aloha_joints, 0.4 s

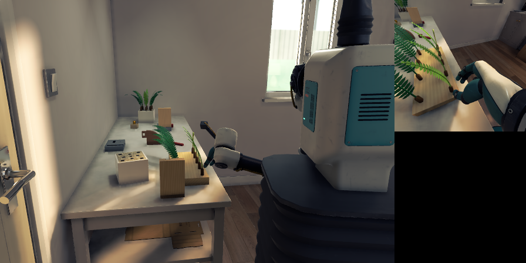R joints -11 13 122 -38 -98 123, 325 -418 854, 51 -26 -82, -43 -90 2, 25, tips 15 27 124, 23 67 125, 6 67 125, -10 40 66, -22 39 60. Torso joints 330. Base. Camera 282 627 1269, 8 -96 -26, -100 -9 1
[-0.200, 0.222, 2.123, -0.658, -1.704, 2.140, 0.26, 0.015, 0.027, 0.124, 0.023, 0.067, 0.125, 0.006, 0.067, 0.125, -0.010, 0.040, 0.066, -0.022, 0.039, 0.060, 0.330, 0.000, 0.000, 0.000]

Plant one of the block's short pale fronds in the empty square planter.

[-0.163, 0.233, 1.987, -0.633, -1.631, 2.192, 0.26, 0.015, 0.027, 0.124, 0.023, 0.067, 0.125, 0.006, 0.067, 0.125, -0.010, 0.040, 0.067, -0.021, 0.039, 0.060, 0.330, 0.000, 0.000, 0.000]
